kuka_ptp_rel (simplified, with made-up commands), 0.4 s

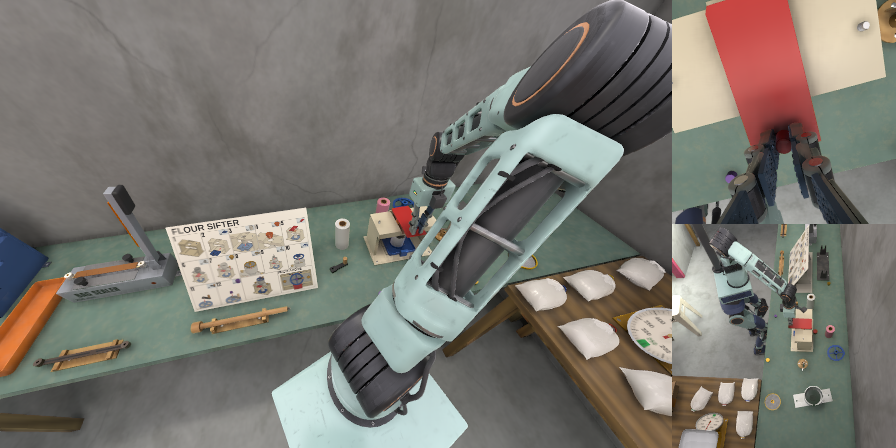R joints 89 29 39 109 -24 50 -19, 271 -391 187, -1 0 -100, -33 -94 0, 14. Torso joints 371. Base. Camera -12 93 727, 59 -36 -73, -52 -85 0

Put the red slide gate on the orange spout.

PTP_REL {A1 -0.19, A2 0.28, A3 -0.20, A4 0.07, A5 -0.22, A6 -0.31, A7 0.18}
GRIP(0.7)
